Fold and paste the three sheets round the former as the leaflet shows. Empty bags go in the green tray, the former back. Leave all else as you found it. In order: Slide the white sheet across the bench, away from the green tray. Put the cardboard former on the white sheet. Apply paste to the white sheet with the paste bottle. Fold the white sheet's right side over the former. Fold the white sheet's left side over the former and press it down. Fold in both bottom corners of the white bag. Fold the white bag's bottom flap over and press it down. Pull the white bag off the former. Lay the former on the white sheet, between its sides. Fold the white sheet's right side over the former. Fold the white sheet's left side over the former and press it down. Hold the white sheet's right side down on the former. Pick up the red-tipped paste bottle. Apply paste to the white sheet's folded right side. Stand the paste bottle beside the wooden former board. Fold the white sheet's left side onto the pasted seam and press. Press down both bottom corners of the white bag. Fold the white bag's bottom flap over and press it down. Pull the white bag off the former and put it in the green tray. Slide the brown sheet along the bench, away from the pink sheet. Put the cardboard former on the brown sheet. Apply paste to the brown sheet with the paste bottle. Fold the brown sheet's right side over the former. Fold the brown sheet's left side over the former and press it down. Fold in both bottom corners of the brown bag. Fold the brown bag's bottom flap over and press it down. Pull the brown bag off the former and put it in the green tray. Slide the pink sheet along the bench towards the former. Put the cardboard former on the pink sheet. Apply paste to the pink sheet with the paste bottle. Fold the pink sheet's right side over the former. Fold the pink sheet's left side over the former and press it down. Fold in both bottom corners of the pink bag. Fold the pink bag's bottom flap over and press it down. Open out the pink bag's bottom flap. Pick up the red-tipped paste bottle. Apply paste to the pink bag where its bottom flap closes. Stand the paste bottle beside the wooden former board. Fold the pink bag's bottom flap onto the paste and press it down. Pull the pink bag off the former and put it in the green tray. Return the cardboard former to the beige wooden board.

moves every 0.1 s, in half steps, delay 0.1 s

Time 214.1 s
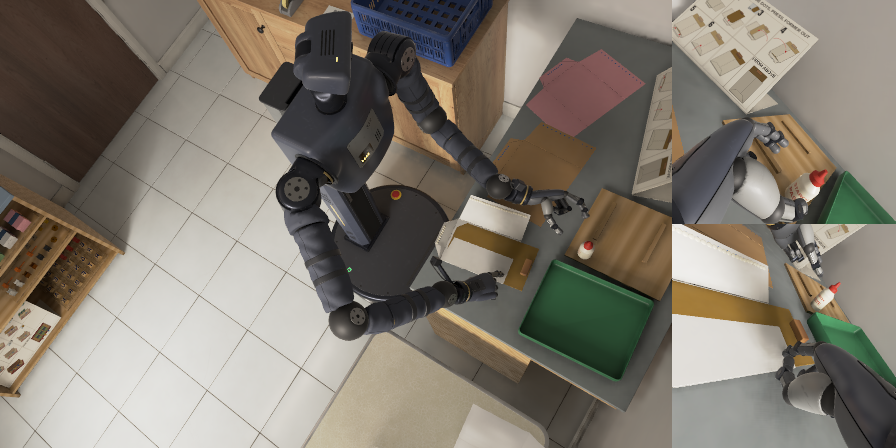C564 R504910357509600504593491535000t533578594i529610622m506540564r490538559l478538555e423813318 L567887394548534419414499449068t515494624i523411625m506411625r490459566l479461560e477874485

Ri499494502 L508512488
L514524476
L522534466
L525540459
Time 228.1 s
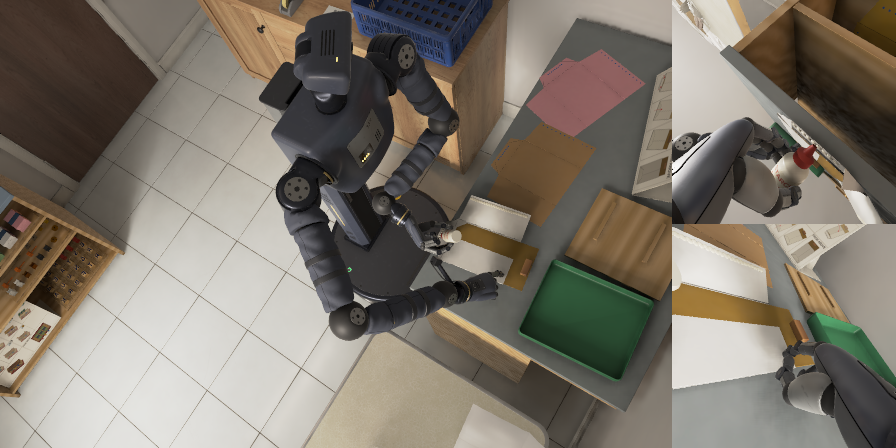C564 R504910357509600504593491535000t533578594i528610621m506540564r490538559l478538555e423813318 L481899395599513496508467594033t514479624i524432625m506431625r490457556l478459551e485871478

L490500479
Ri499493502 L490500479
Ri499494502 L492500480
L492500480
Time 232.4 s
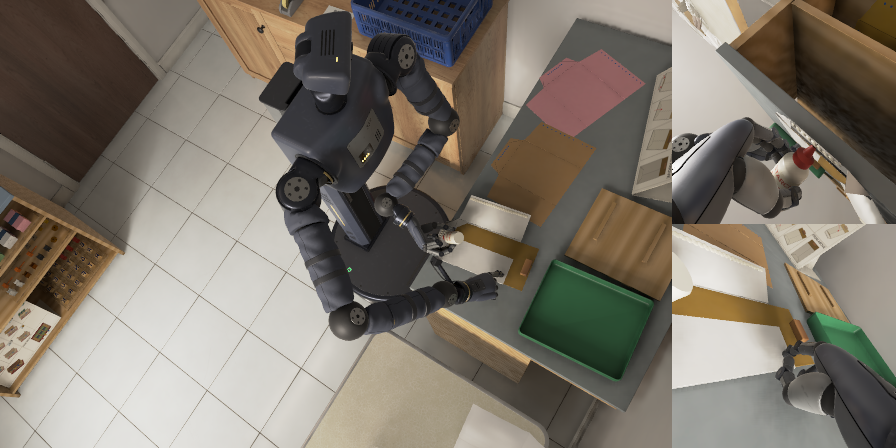C564 R504910357509600504593491535000t533578594i529610621m506540564r490538559l478538555e423813318 L483899394599513496508466594033t515479624i524432625m506432625r490457556l478459551e486871479

L492502480
L491500482
Ri498493503 L492498485
L496494487
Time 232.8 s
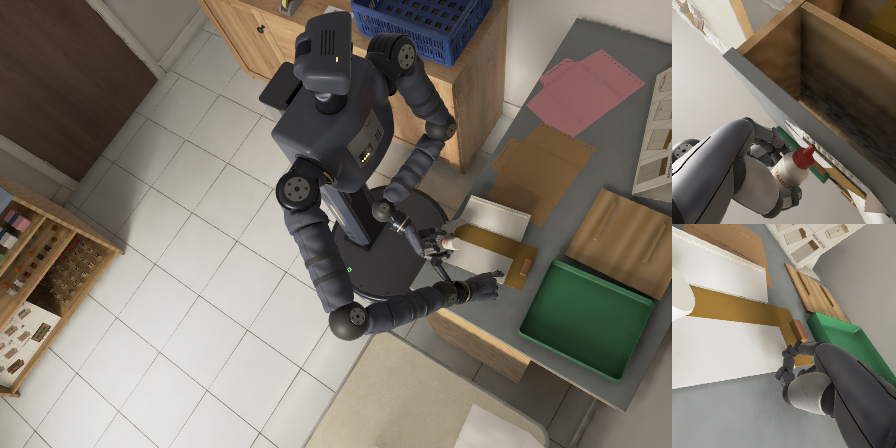C564 R504910357509600504593491535000t533578594i529610621m506540564r490538559l478538555e423813318 L481899390599513496508466594033t515480624i524432625m506432625r490457556l478459551e483871475

L502484492
L507472499499500502500
Ri499494502 L516462504499500506500e523494503
L524452505500500509500e531490505
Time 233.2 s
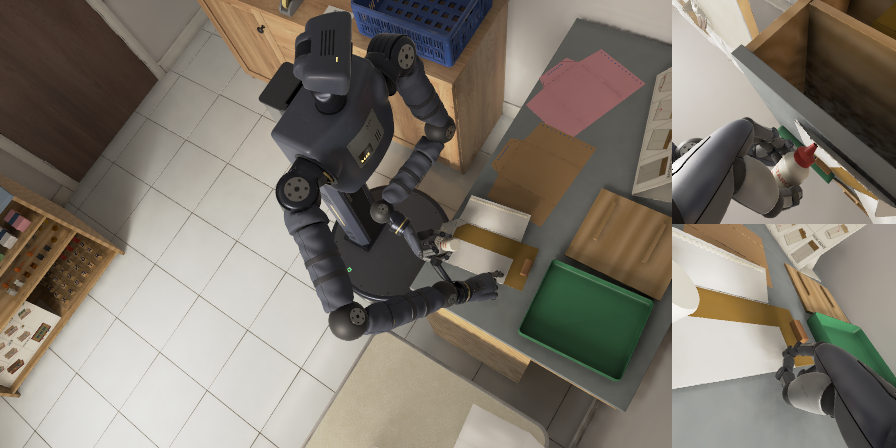C564 R504910357509600504593491535000t533578594i528610622m506540564r490538559l478538555e423813318 L480896388599513496509467594033t516479624i524432625m506432625r490457556l478459551e483871474

L532444503500500509500
L536442500502500510500
L535448497501500507500
Ri499494501 L529458496500498504500
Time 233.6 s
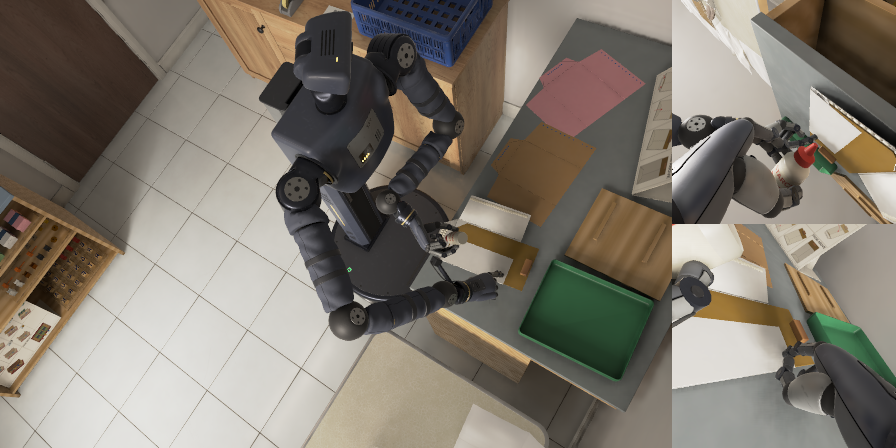C564 R504910357509600504593491535000t533578594i529610622m506540564r490538559l478538555e423813318 L487884389598521495511467594033t516479624i524432625m506432625r490457556l478459551e490869475

L517476497
L506492496500500500500
hold
Ri499492503
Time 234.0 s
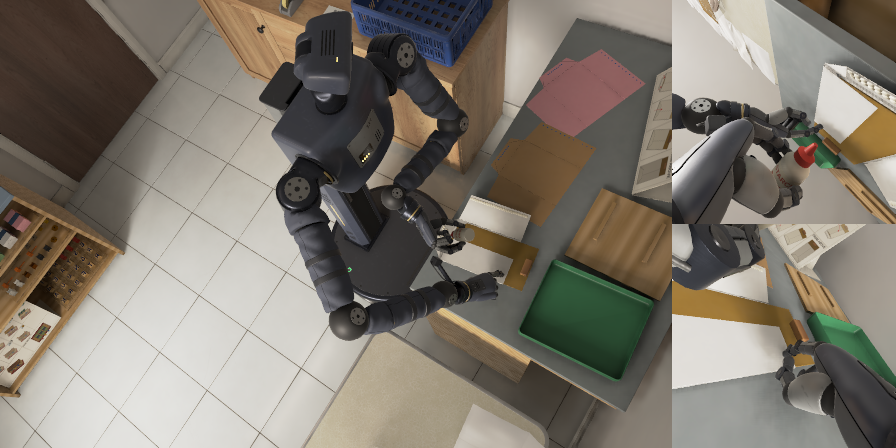C564 R504910357509600504593491535000t533578594i529610621m506540564r490538559l478538555e423813318 L491878389597523496512467594033t516479624i524432625m506432625r490457556l478459551e493868475

Ri499493503 L504500502
Ri499492503 L527500509
Ri499493503 L555500514
L579502522
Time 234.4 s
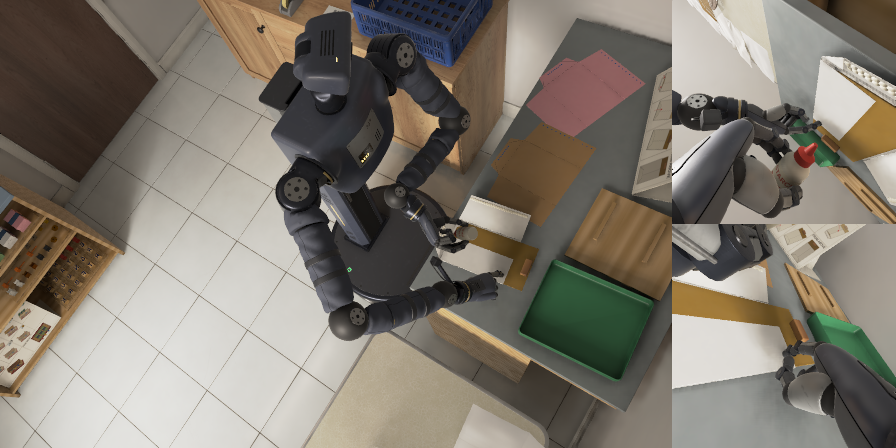C564 R503910357509600504593491535000t533578594i529610621m506540564r490538559l478538555e423813318 L495878390597522496512467594033t516479624i524432625m506432625r490457556l478459551e494867477

L594500527e560470550
L597500529e560464555
Ri499493502 L598502527e553462556
L599508525
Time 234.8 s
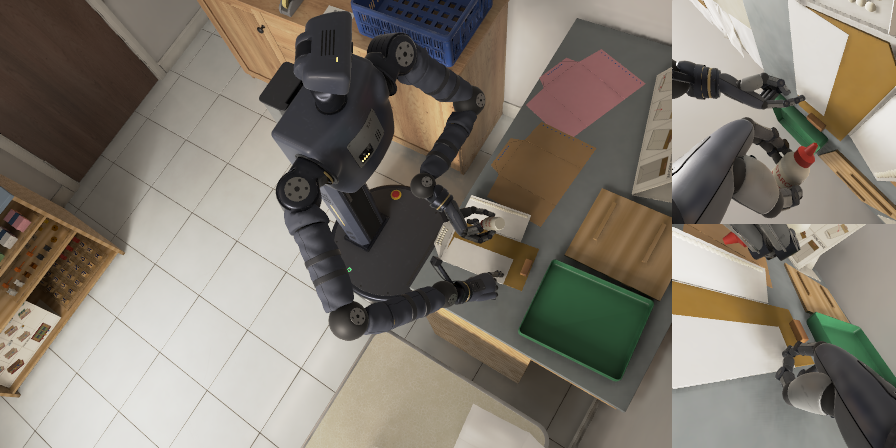C564 R504910357509600504593491535000t533578594i529610622m506540564r490538559l478538555e423813318 L515878396597522496512467594033t516479624i524432625m506432625r490457556l478459551e506861488

L598514522
L596524519
L591530514
Ri499494502 L579530513
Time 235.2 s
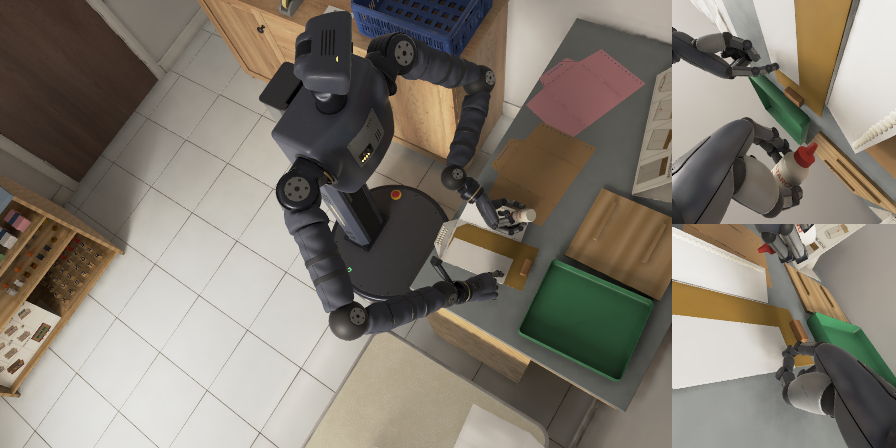C564 R504910357509600504593491535000t533578594i529609621m506540564r490538559l478538555e423813318 L538883401597522496511467594033t516479624i524432625m506432625r490457556l478459551e515852500

L563524509
L533514505
L511504501
hold
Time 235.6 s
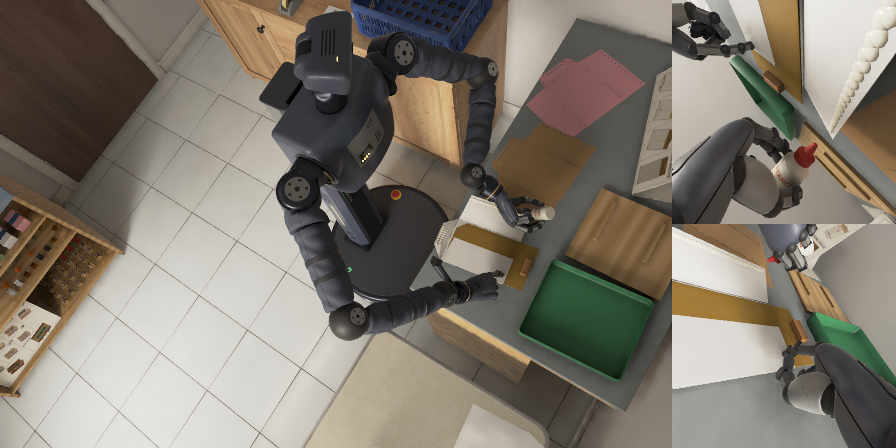C564 R504910357509600504593491535000t533578594i529610621m506540564r490538559l478538555e423813318 L547887403597522496512467594033t516479624i524432625m506432625r490457556l478459551e517850503

hold
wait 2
L502494496487492509500
L506486492472484520500e496504500
L509480491462480526500
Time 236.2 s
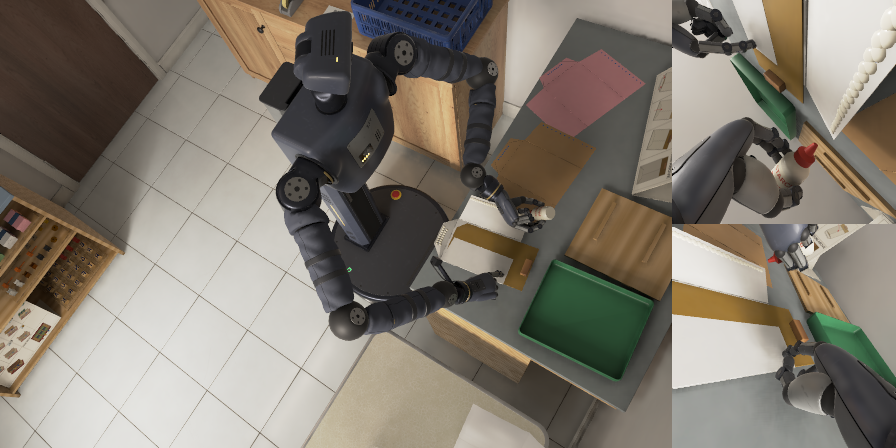C564 R504910357509600504593491535000t533578594i529610621m506540564r490538559l478538555e423813318 L547886402596527498509474596033t516479624i524432625m506432625r490457556l478459551e516851503

L512478490454476529500
L513478488451474531500
L513476488450474533500
Ri499494502 L512476490451474531500e481518497
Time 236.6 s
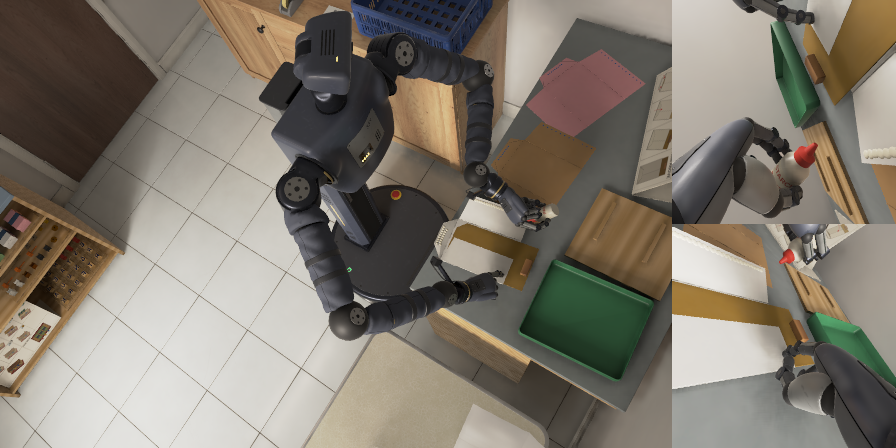C564 R504910357509600504593491535000t533578594i529610621m506540564r490538559l478538555e423813318 L549882400588548502493510599033t516479624i524432625m506432625r490457556l478459551e512854503

L512476490449474530500t499487498m500507498e480518495
L513476491449474530500
L513476491451474531500
L513476491451474531500
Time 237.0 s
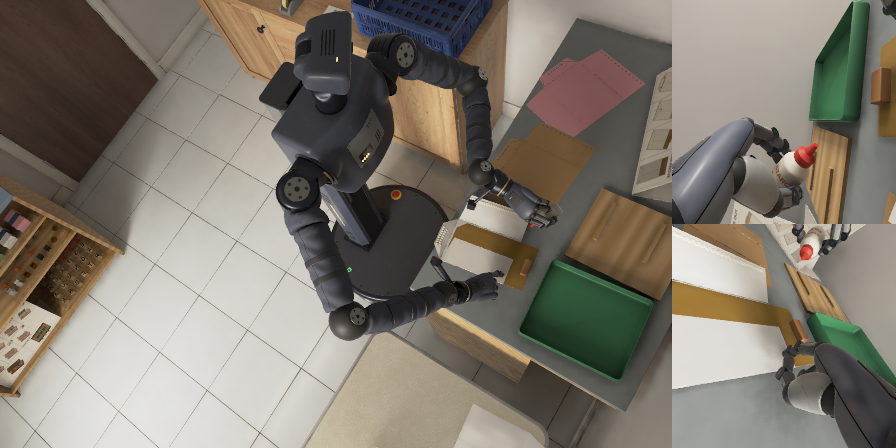C564 R504910357509600504593491535000t533578594i529610621m506540564r490538559l478538555e423813318 L551878398575566496471539588033t515479625i524432625m507432625r490457556l478459551e509858502

L513478491451472531500
L513480493451472531500e472522484
L514484494451474531500
L521492490449474530500
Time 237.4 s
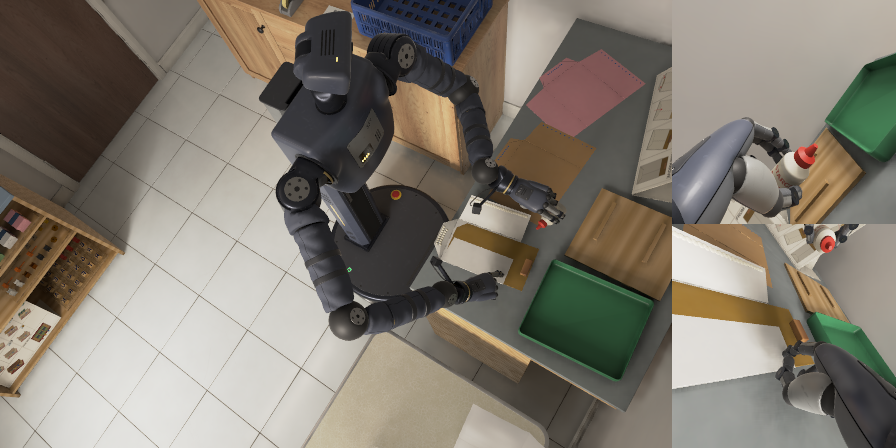C564 R504910357509600504593491535000t533578594i529610621m506540564r490538559l478538555e423813318 L554873396558579480440558555033t515479625i524432625m507432625r490457556l478459551e501864498

L525504486447474529500
L530516481448474528500
L535528479447474525500e458522463
L536534478447474525500e463516461
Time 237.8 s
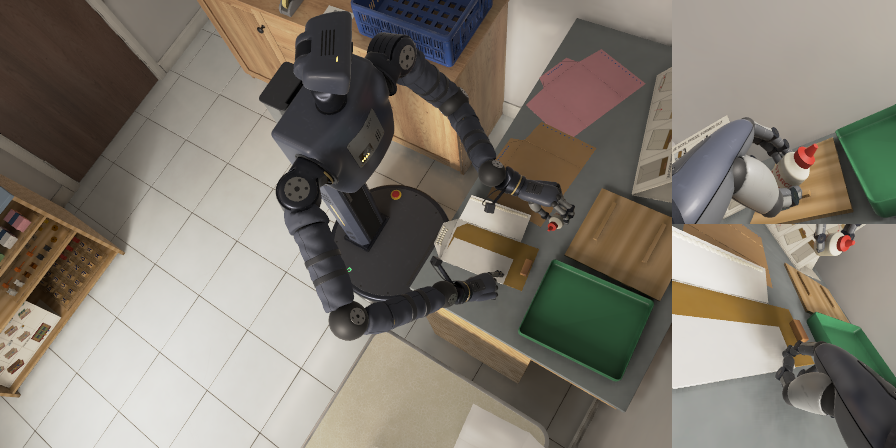C564 R504910357509600504593491535000t533578594i529610621m506540564r490538559l478538555e423813318 L559874392546578458419557517033t515479625i524432625m507432625r490457556l478459551e491869490

L536534478446476527500e482506464
L536534478446474527500e505498471
L538534479446474527500e518492473
L537536476446474527500e523488471
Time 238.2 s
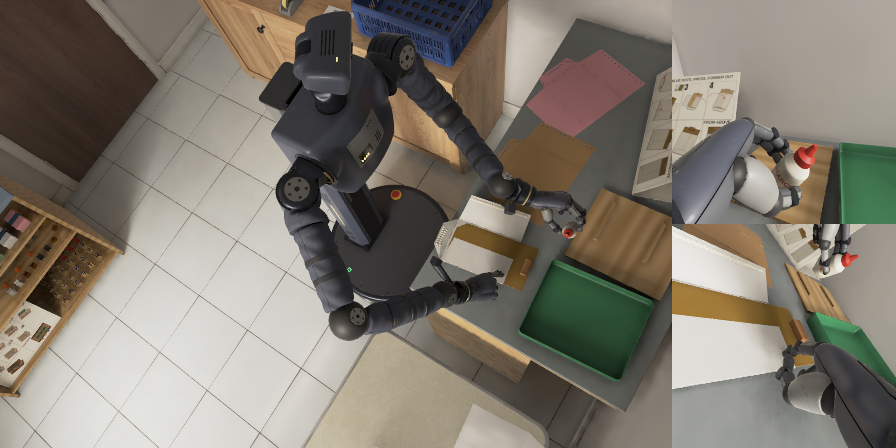C564 R504910357509600504593491535000t533578594i529610621m506540564r490538559l478538555e423813318 L567882386542565436410539480033t515479625i524432625m507432625r490457556l478459551e491869483

L537536476447474525500e522486466
L533536479451476522500e506492461
L525538481458480521500t501488497
L515542487472486515500
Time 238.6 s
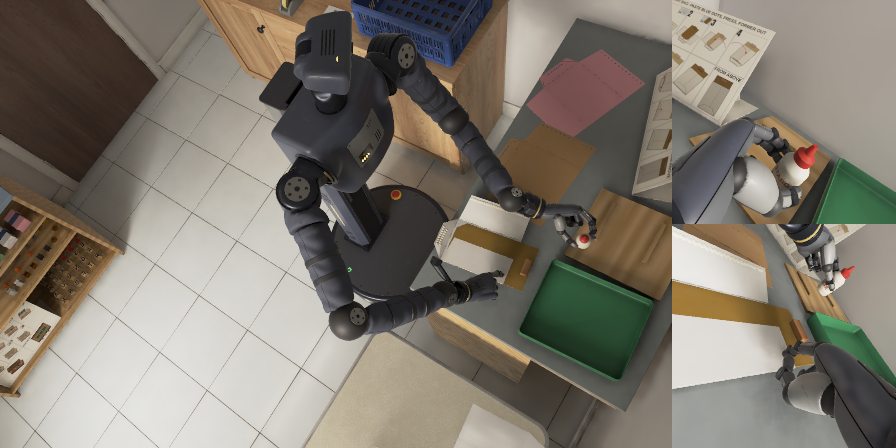C564 R504910357509600504593491535000t533578594i529610621m506540564r490538559l478538555e423813318 L575889381545545423412510454033t515479625i524432625m507431625r490457556l478459551e492868475

L510542494485492508500
L505536498492496503500
L502530501
L500524500498500499500
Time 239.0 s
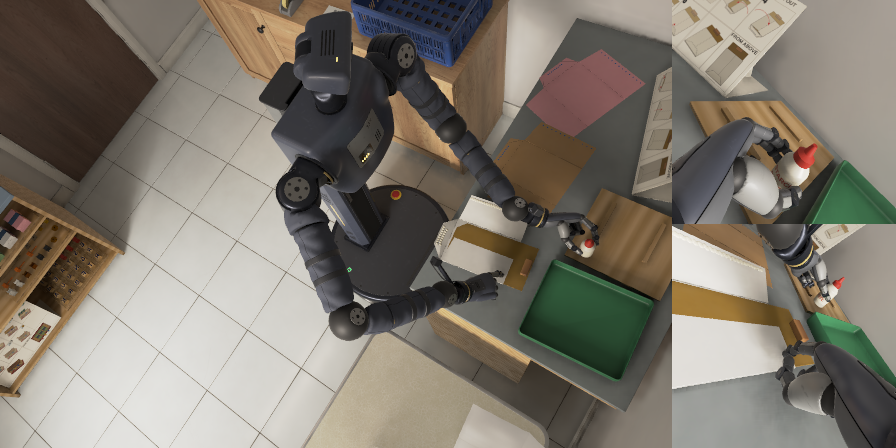C564 R504910357509600504593491535000t533578594i529610621m506540564r490538559l478538555e423813318 L576897379547538420414500449033t515479624i524432625m507432625r490457556l478459551e491868471

L501516498
Ri499494503
L500504500
hold
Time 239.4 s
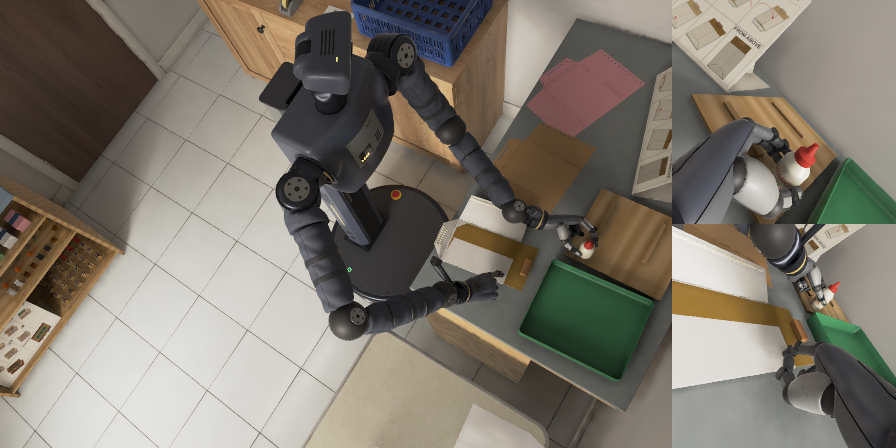C564 R504910357509600504593491535000t533578594i529610621m506540564r490538559l478538555e423813318 L577900379547537420414500449033t515479624i524432625m507432625r490457556l478459551e491867470

hold
Ri498493502 Lt500494500i499502500m499504499
Lt499500500i499500500m500501500
Lt500501500i500499500m500498500
Ri499495501 Lt500502500i500497500m500497500
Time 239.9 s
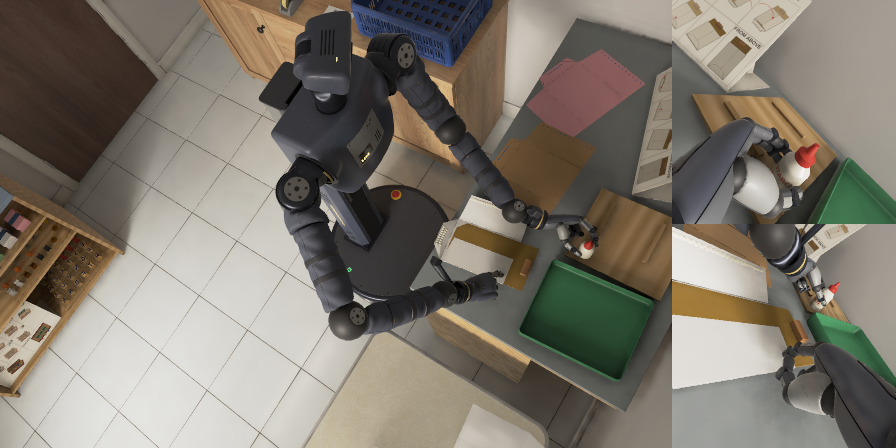C564 R504910357509600504593491535000t533578594i528610622m506540564r490538559l478538555e423813318 L576900379547537420414500449035t515481624i524431626m507431625r490457556l478459551e490867470

Lt500503500i501496500m500496500
Lt500508500i500490500m500491500r500501502l500501501
Lt500511500i500486500m500486500r500503503l501503503
Lt500508500r500502506l501502505
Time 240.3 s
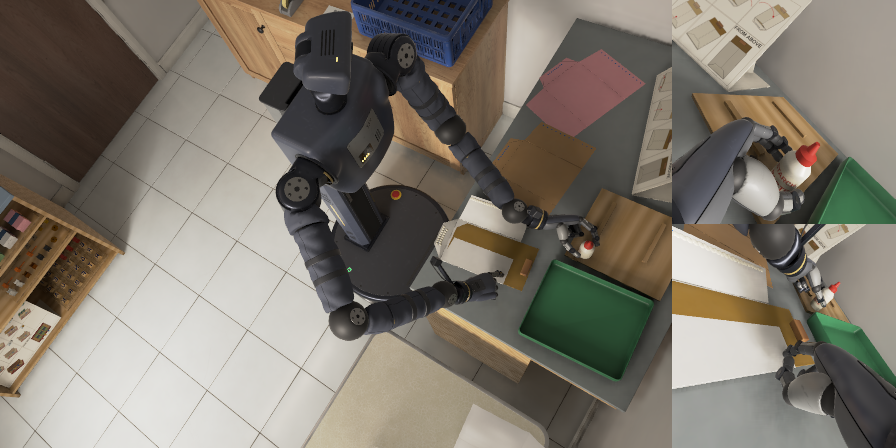C564 R504910357509600504593491535000t533578594i528610621m506540564r490538559l478538555e423813318 L576900379547537420414500449047t515486624i524423626m507424625r490458557l478459551e490867470

Ri500494502 Lr500501504
hold
Ri500494503 Lr500500502l500500502
Lr500500502
Lr500500502
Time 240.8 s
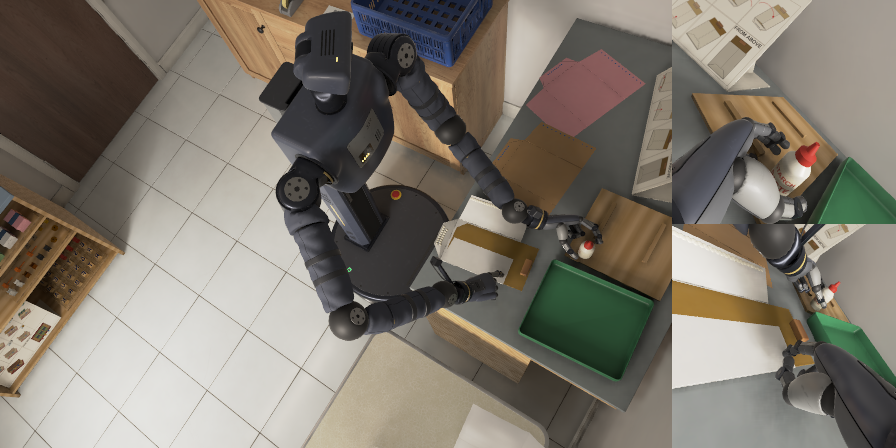C564 R504910357509600504593491534000t533578594i529610621m506540564r490538559l478538555e423813318 L576900379547537420414500449062t515492624i524415626m507415625r490460562l478461557e490867470

Ri499494502 Lr500500502l501500502
Ri499495502 Lr500500502
Lr500500502
Ll500500501
Ri499496501
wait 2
Ri499494502 L497496505
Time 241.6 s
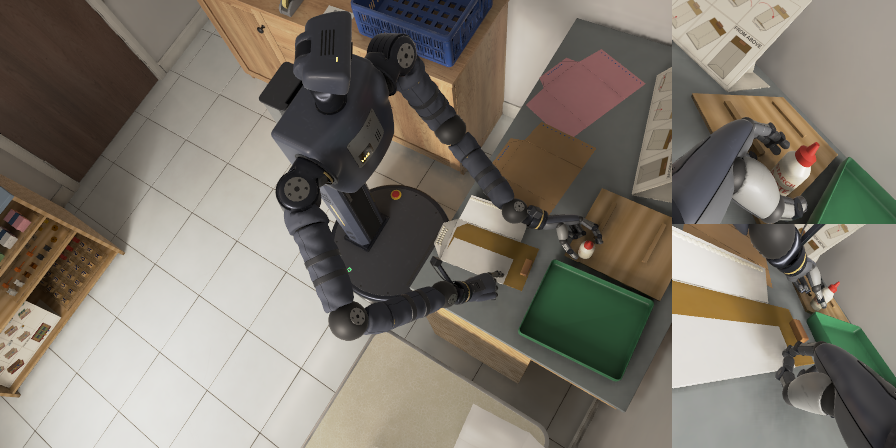C564 R503910357509600504593491535000t533578594i529611621m506540564r490538559l478538555e423813318 L576900379547537420414500449063t515492624i524415626m507415625r490460566l479461559e490867470

L494488513
L488480523
Ri499493502 L481470533e491512549
L475462541501502498500
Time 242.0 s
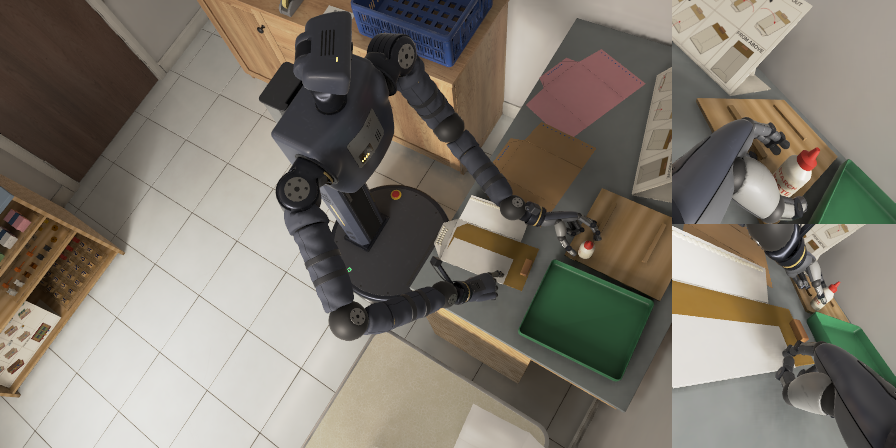C564 R504910357509600504593491535000t533578594i529610621m506540564r490538559l478538555e423813318 L575897382547538420414500449063t515492624i524415626m507415625r490460566l479461559e489869474

L471464544504504497500
L461472546510508494500
L451482545519514489500
L439494546526522484500e493496586
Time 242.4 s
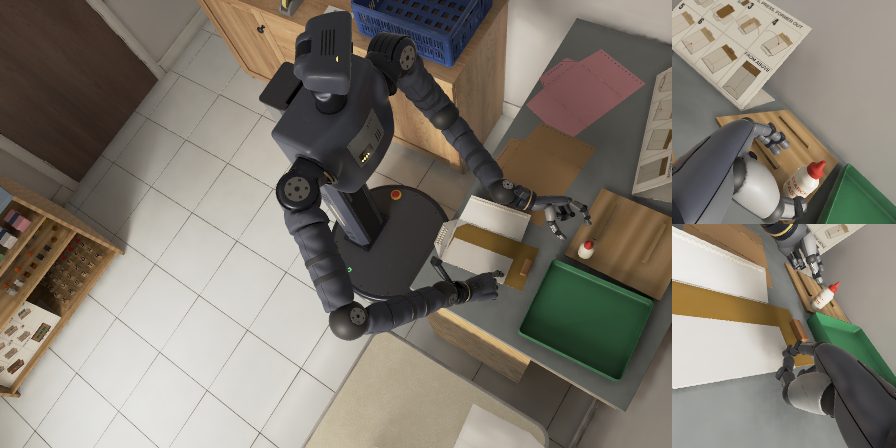C564 R504910357509600504593491535000t533578594i529610621m506540564r490538559l478538555e423813318 L566889393545541420412506453063t515492624i524415626m507415625r490460566l479461559e485872492

L435500546530526481500e499488591
Ri498493502 L432504546530526479500e500484589
L430504546533528479500
L428504545533528479500
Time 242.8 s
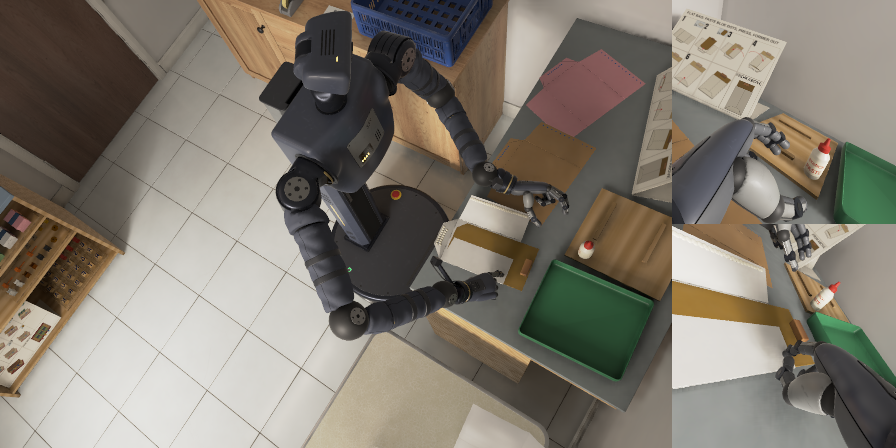C564 R504910357509600504593491535000t533578594i529610621m506540564r490538559l478538555e423813318 L553889402538551423407524471063t515492624i524415626m507415625r490460566l479461559e485869507

Ri499492503 L428504545532528480500
L428504545532528480500e508462573
L430504546533528479500e512458569
Ri499493503 L430506546534526481500e509458563
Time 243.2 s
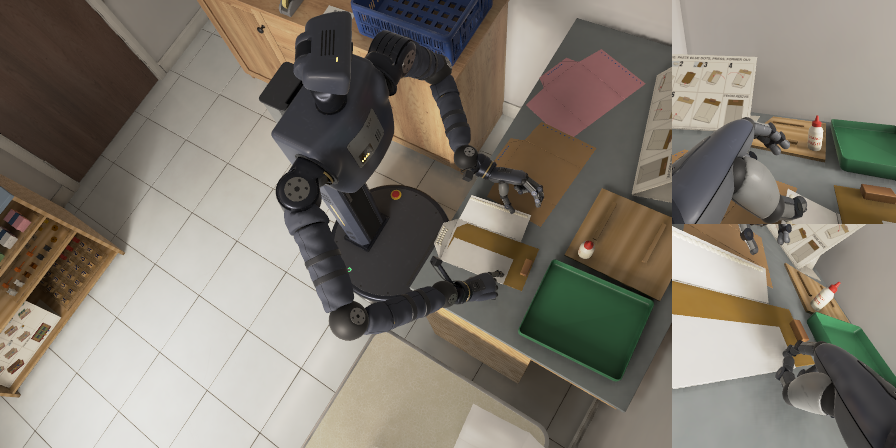C564 R504910357509600504593491535000t533578594i528610621m506540564r490538559l478538555e423813318 L534890414531567432411545503063t515492624i524415626m507415625r490460566l479461559e485860529

Ri499493503 L429506543534526481500e508458555
L429504543532528480500e508456551
L428504545532528480500e507458548
L428506545532528480500e506460541
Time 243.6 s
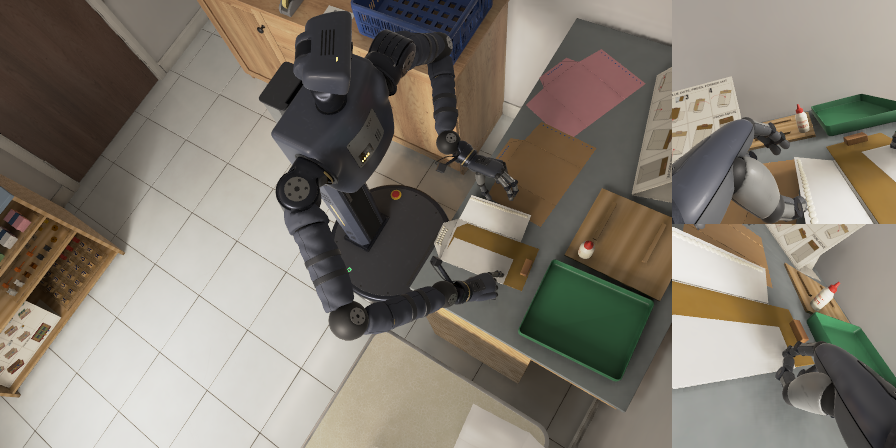C564 R504910357509600504593491535000t533578594i529610622m506540564r490538559l478538555e423813318 L520891424529577443420552530063t515492624i524415626m507415625r490460566l479461559e486853538

L429506543532526480500e504462536
L436504539531524482500e504466529
Ri500494502 L446504531525520486500e503474521
L463504520516514490500
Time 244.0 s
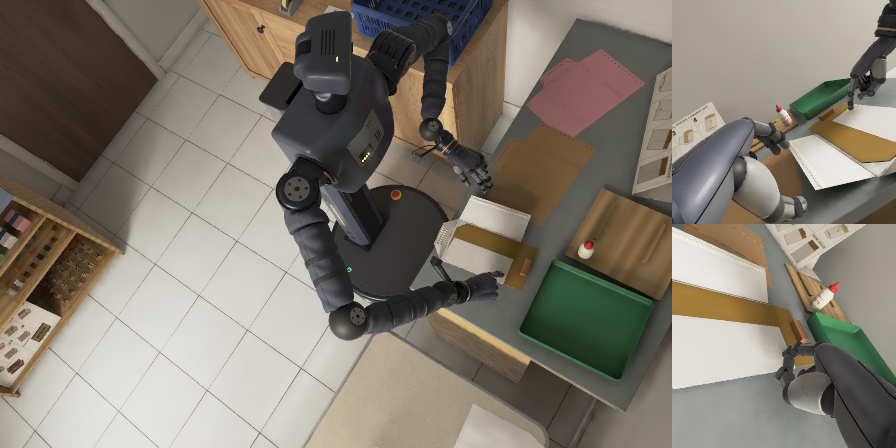C564 R504910357509600504593491535000t533578594i528610622m506540564r490538559l478538555e423813318 L504892434532585458437552557063t515492624i524415626m507415625r490460566l479461559e487845546

L485502508
hold
Ri499494501
L501500498
